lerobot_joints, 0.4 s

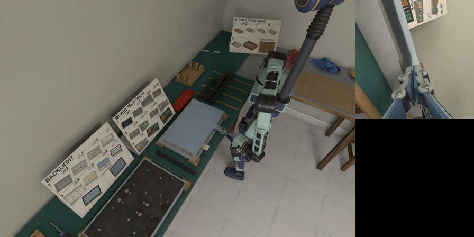R joints -94 88 10 86 -66 99 87, 199 333 57, 94 -35 -5, 5 0 100, 0. Torso joints 444. Base. Camera 51 1267 1226, 28 -58 -76, -90 -44 0
{"j1.pos": -93.8, "j2.pos": 87.6, "j3.pos": 9.6, "j4.pos": 85.8, "j5.pos": -66.1, "j6.pos": 98.5, "j7.pos": 87.0, "grip.pos": 0, "t1.pos": 444.2, "forward.pos": 0.0, "left.pos": 0.0, "turn_left.pos": 0.0}

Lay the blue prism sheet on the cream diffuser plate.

{"j1.pos": -94.1, "j2.pos": 89.2, "j3.pos": 9.3, "j4.pos": 83.6, "j5.pos": -66.4, "j6.pos": 98.6, "j7.pos": 86.6, "grip.pos": 0, "t1.pos": 444.2, "forward.pos": -0.1, "left.pos": 0.2, "turn_left.pos": 0.0}
